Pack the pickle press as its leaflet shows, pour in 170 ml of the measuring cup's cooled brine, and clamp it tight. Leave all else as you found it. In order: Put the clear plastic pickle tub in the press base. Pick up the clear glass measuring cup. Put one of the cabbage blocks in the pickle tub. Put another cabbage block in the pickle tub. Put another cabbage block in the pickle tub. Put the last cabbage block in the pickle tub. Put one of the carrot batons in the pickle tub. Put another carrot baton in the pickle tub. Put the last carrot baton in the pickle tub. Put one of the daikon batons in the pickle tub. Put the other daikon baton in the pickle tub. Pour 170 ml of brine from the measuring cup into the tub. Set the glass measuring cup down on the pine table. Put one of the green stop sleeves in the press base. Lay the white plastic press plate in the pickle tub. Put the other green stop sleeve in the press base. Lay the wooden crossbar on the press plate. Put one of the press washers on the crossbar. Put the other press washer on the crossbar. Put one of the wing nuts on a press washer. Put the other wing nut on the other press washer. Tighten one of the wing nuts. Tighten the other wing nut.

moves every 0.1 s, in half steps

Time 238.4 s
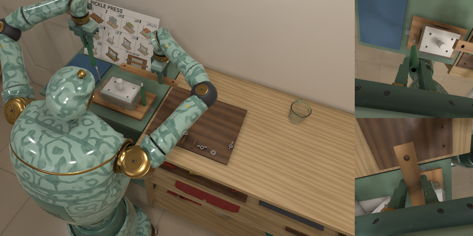C554 R488730468500600500459500409029e524684407 L408706492500600500591500459019e342674475

hold
hold
hold
hold
hold
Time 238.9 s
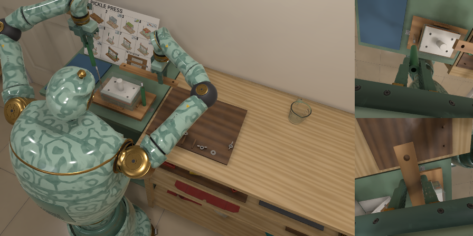C554 R488730468500600500459500409029e524684407 L408706492500600500591500459019e342674475

hold
hold
hold
hold
hold
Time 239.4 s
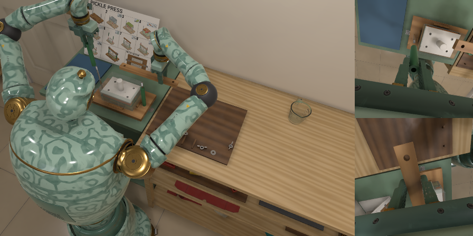C554 R488730468500600500459500409029e524684407 L408706492500600500591500459019e342674475

hold
hold
hold
hold
hold
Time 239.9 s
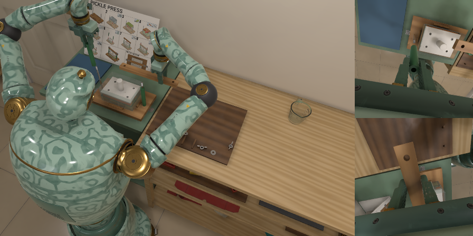C554 R488730468500600500459500409029e524684407 L408706492500600500591500459019e342674475

hold
hold
hold
hold
hold
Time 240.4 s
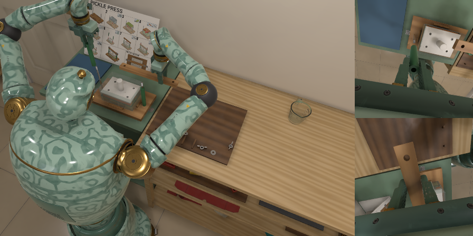C554 R488730468500600500459500409029e524684407 L408706492500600500591500459019e342674475

hold
hold
hold
hold
hold
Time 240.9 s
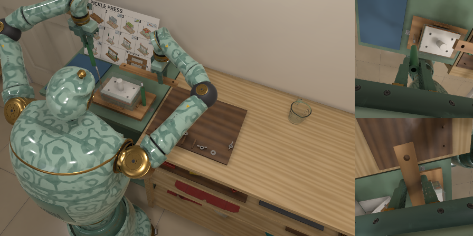C554 R488730468500600500459500409029e524684407 L408706492500600500591500459019e342674475

hold
hold
hold
hold
hold
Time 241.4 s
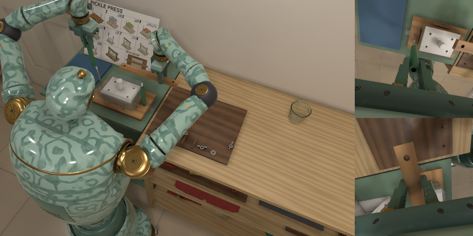C554 R488730468500600500459500409029e524684407 L408706492500600500591500459019e342674475

L503510511
L505522521
L505526516
L502522505
L499520497
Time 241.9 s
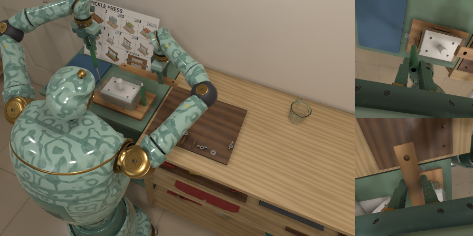C554 R488730468500600499459500409029e524684407 L409711495500600500591500459019e343676476

L497518496
L498512499
hold
hold
hold
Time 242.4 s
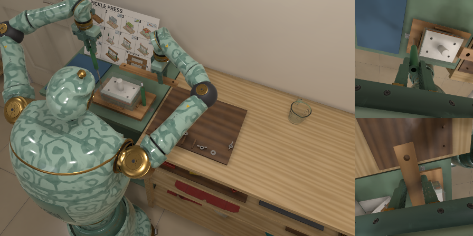C554 R488730468500600500459500409029e524684407 L409713495500600500591500459019e342678477

hold
L501498498
hold
L499500497
L498516499
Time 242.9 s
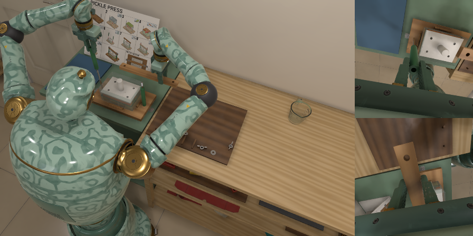C554 R488730468500600500459500409029e524684407 L409714495500600500591500459019e342678477

L498532499
L498526499
L501510498
hold
L499498497
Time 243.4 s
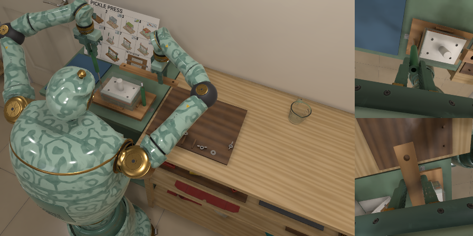C554 R488730468500600500459500409029e524684407 L409718495500600500591500459019e341681478

hold
hold
hold
hold
L500524500
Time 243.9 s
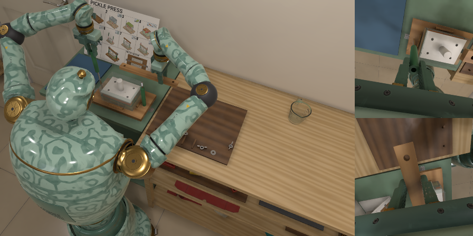C554 R488730468500600500459500409029e524684407 L409718495500600500591500459019e341681478

L500550500
L498570499
L499578497
L499582497
L499582497
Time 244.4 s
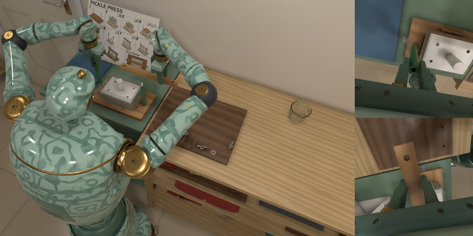C554 R488730468500600500459500409029e524684407 L409739495500600500591500459019e339691482

L498574499
L498560499
L499542497
L499526497
L499512497
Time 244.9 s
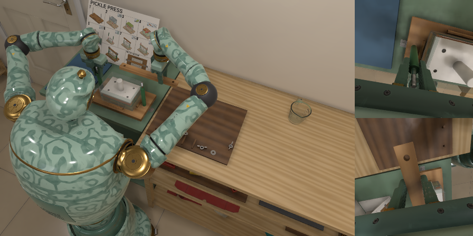C554 R488730468500600500459500409029e524684407 L409751495500600500591500459019e338699483

hold
hold
hold
hold
hold
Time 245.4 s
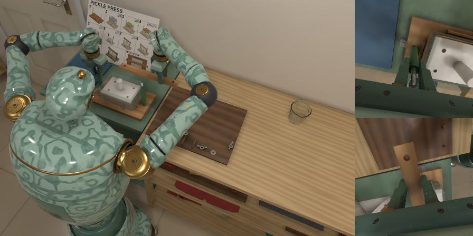C554 R488730468500600500459500409029e524684407 L409751495500600500591500459019e338699483

hold
hold
L498506499499500502515
hold
hold
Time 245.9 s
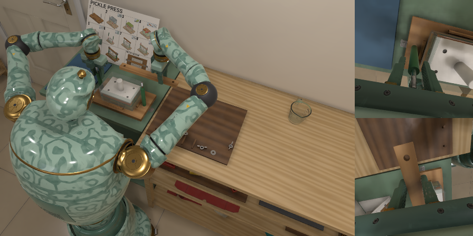C554 R488730468500600499459500409029e524684407 L409752495500600500591500459034e338699483

hold
L499486497
L500462500
L500436500
L501420498
